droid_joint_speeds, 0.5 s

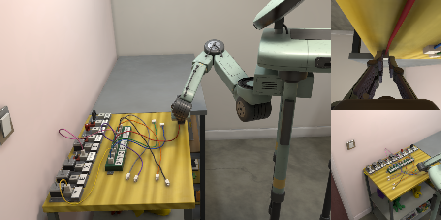R joints 57 116 -100 144 75 -113 -26, 576 -121 31, 28 -76 -58, 94 35 1, 11. Torso joints 610. Base. Camera 155 1284 754, 30 -86 -42, -95 -31 -5

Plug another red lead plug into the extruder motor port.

[0.08, 0.02, 0.21, -0.10, 0.21, 0.01, -0.07, 1.00, 0.000, 0.000, 0.000, 0.000]
